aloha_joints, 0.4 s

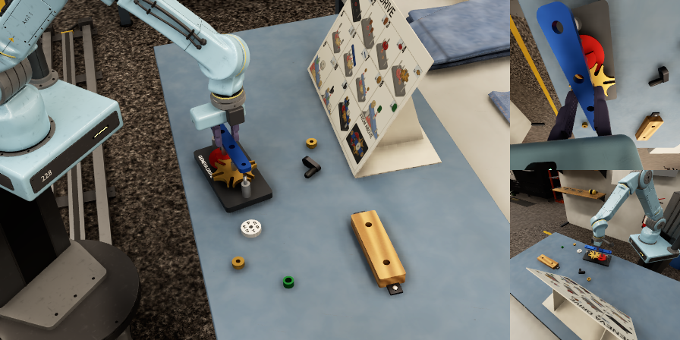R joints -7 38 13 95 -26 57 42, 580 147 105, -1 0 -100, 54 84 0, 25. Torso joints 536. Camera 1344 -786 1064, -46 60 -66, 83 56 -7
[-0.121, 0.660, 0.229, 1.660, -0.449, 0.991, 0.734, 0.35, 0.536]

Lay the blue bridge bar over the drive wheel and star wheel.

[-0.109, 0.676, 0.247, 1.667, -0.465, 0.969, 0.759, 0.00, 0.536]
